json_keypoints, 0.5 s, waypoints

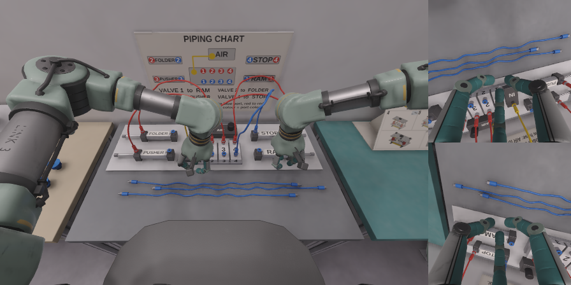R 451 -240 149, 2 -18 -98, 34 93 -16, 21, tips 0 -18 147, 16 9 147, -16 9 146. L 433 66 149, 2 18 -98, -34 93 16, 21, tips 0 19 147, 16 -9 146, -16 -9 147. Base. Head 0 50. Camera 103 -1 671, 64 0 -77, 0 -100 0
{"right": {"points": [448.5, -218.3, 266.8, 444.1, -259.1, 152.1, 458.0, -221.1, 145.4], "thumb": [0.0, -18.4, 146.6], "index": [16.0, 9.3, 146.7], "middle": [-16.0, 9.5, 146.4]}, "left": {"points": [430.4, 44.3, 266.9, 425.8, 84.6, 152.2, 439.7, 46.9, 145.6], "thumb": [0.0, 18.6, 146.6], "index": [16.0, -9.5, 146.5], "middle": [-15.6, -9.1, 146.6]}, "base": [0.0, 0.0, 0.000], "head": [0.000, 0.874]}

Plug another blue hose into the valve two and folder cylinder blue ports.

{"right": {"points": [395.1, -185.6, 215.2, 391.2, -267.2, 124.9, 395.5, -232.6, 102.9], "thumb": [0.0, -18.8, 146.6], "index": [16.1, 9.4, 146.7], "middle": [-16.1, 9.4, 146.3]}, "left": {"points": [402.3, 177.9, 215.3, 398.6, 258.7, 124.4, 402.8, 224.4, 102.8], "thumb": [0.0, 18.8, 146.6], "index": [15.6, -9.6, 146.4], "middle": [-15.7, -9.1, 146.5]}, "base": [0.0, -0.1, 0.000]}
